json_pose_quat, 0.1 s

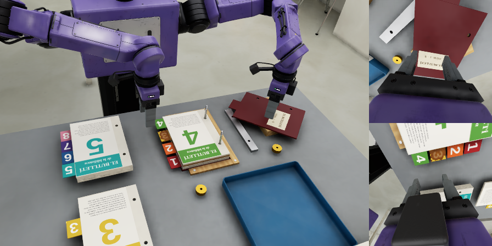R 395 -17 92, 0 -1 -100, 100 -1 0, 58. L 451 387 75, -1 0 -100, -71 71 0, 64. Base. Camera 1090 -183 726, -68 28 -68, 33 94 6
{"right": {"position": [0.395, -0.017, 0.092], "rotation": [0.004, 0.710, 0.705, -0.002], "gripper": 0.058}, "left": {"position": [0.451, 0.387, 0.075], "rotation": [0.002, 0.382, -0.924, -0.002], "gripper": 0.064}, "base": [0.000, 0.000, 0.000]}

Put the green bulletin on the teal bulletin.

{"right": {"position": [0.376, 0.023, 0.082], "rotation": [0.001, 0.709, 0.705, 0.000]}}
